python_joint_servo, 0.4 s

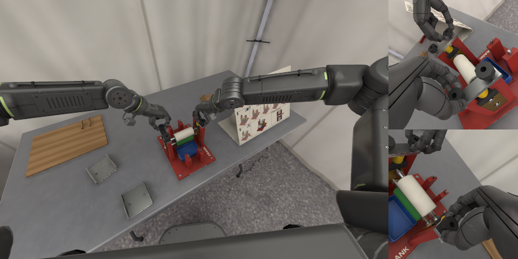R joints 109 42 -116 114 73 -43 43, 505 -77 930, -1 -2 -100, 77 64 -2, 18, tips 12 24 104, 20 54 105, 5 56 105, -8 34 50, -18 33 45. L joints 110 45 -118 109 107 -38 -14, 491 92 930, -1 3 -100, -37 93 3, 17, tips 15 -25 104, 21 -53 105, 5 -56 104, -8 -33 51, -17 -33 46. Torso joints 667. Base. Camera 129 -7 1332, 64 -6 -77, -9 -100 0
right.servo_j([1.897, 0.725, -2.024, 1.991, 1.269, -0.746, 0.742])
right.gripper.move(0.018)
right.move_thumb(0.012, 0.024, 0.104)
right.move_index(0.020, 0.054, 0.105)
right.move_middle(0.005, 0.056, 0.105)
right.move_ring(-0.008, 0.034, 0.050)
right.move_little(-0.018, 0.033, 0.045)
left.servo_j([1.913, 0.777, -2.061, 1.894, 1.872, -0.658, -0.241])
left.gripper.move(0.017)
left.move_thumb(0.015, -0.025, 0.104)
left.move_index(0.021, -0.053, 0.105)
left.move_middle(0.005, -0.056, 0.104)
left.move_ring(-0.008, -0.033, 0.051)
left.move_little(-0.017, -0.033, 0.046)
torso.move(0.667)
base.move(0.000, 0.000, 0.000)

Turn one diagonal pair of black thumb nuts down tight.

right.servo_j([1.936, 0.463, -2.039, 2.002, 1.108, -1.335, 1.912])
right.gripper.move(0.003)
right.move_thumb(0.015, 0.041, 0.098)
right.move_index(0.018, 0.044, 0.102)
right.move_middle(0.005, 0.046, 0.101)
right.move_ring(-0.008, 0.035, 0.048)
right.move_little(-0.018, 0.034, 0.044)
left.servo_j([1.660, 0.596, -1.770, 1.446, 2.315, -1.320, -1.463])
left.gripper.move(0.002)
left.move_thumb(0.013, -0.042, 0.097)
left.move_index(0.018, -0.043, 0.101)
left.move_middle(0.005, -0.049, 0.101)
left.move_ring(-0.009, -0.034, 0.048)
left.move_little(-0.018, -0.033, 0.044)
